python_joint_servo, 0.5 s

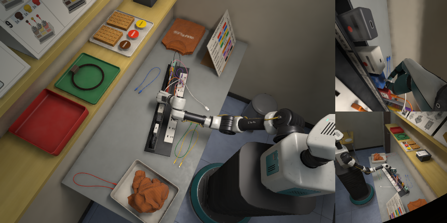R joints 30 12 62 -25 -50 -10, 603 -453 109, 3 -66 -75, 100 4 0, 0, tips 16 36 124, 16 54 125, 7 45 63, -10 43 56, -22 42 51. Torso joints 440. Base. Camera 485 274 1352, 5 -45 -89, -99 -16 2
arm.servo_j([0.525, 0.212, 1.080, -0.433, -0.870, -0.178])
arm.gripper.move(0.000)
arm.move_thumb(0.016, 0.036, 0.124)
arm.move_index(0.016, 0.054, 0.125)
arm.move_middle(0.007, 0.045, 0.063)
arm.move_ring(-0.010, 0.043, 0.056)
arm.move_little(-0.022, 0.042, 0.051)
torso.move(0.440)
base.move(0.000, 0.000, 0.000)

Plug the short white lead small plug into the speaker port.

arm.servo_j([0.526, 0.157, 0.950, -0.774, -0.794, -0.029])
arm.move_thumb(0.019, 0.055, 0.117)
arm.move_index(0.020, 0.036, 0.117)
arm.move_middle(0.007, 0.045, 0.064)
arm.move_little(-0.021, 0.042, 0.052)
